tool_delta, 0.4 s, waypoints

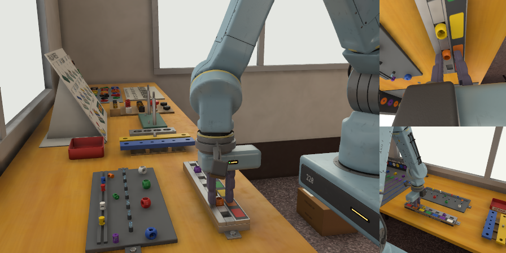R 43 285 624, 0 100 0, 98 0 21, 20. Base. Camera 321, 0 24 97, 100 1 0

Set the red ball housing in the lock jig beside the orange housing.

R509466482500500486500 B500500500
